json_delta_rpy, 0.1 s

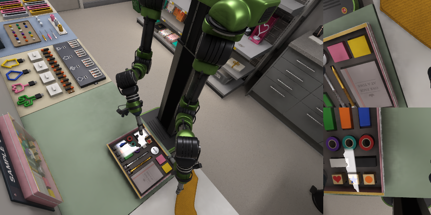R 387 168 956, 12 16 -98, 11 -98 -15, 126, tips 0 -75 146, 12 74 147, -12 74 147. L 346 484 956, -6 -16 -99, 34 93 -17, 126, tips 0 75 146, 12 -74 147, -12 -74 147. Base. Camera 612 554 1730, -43 -41 -80, -83 54 16

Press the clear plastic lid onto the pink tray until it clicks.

{"right": {"position": {"x": -3.3, "y": -2.9, "z": 2.9}}, "left": {"position": {"x": -2.9, "y": 4.0, "z": 2.3}}}
